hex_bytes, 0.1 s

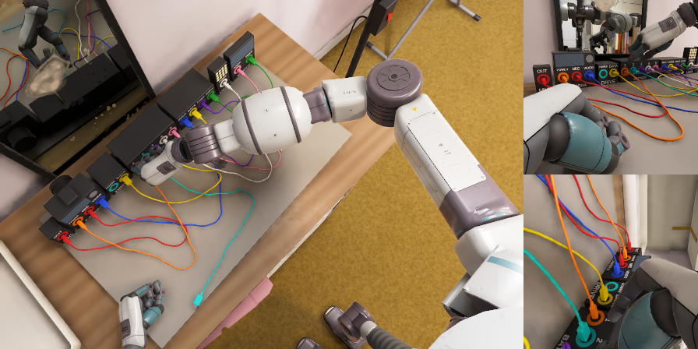R -322 992 373, -56 63 54, -65 7 -76, 17, tips 21 33 153, 22 87 155, 9 55 92. L -284 1088 18, 32 79 52, 60 26 -76, 0, tips 47 -78 126, 30 -53 81, 8 -50 80. Base. Camera 1095, 0 95 31, 100 0 0

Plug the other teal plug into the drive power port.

80A82F7137C583E7E4E35800800800800800800800800800800800800800800800FFF800800800800800800800800800800800800
